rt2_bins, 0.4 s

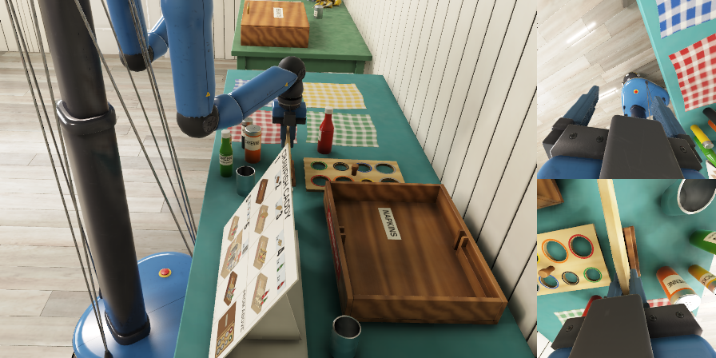R 395 -162 112, 1 0 -100, -82 57 -1, 14. L 370 400 167, 0 0 -100, 30 -95 0, 94. Base. Camera -358 -1095 799, 49 66 -57, 82 -57 4

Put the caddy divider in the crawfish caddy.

0 128 128 135 128 128 128 254 128 128 128 128 128 128 0 128 128 128
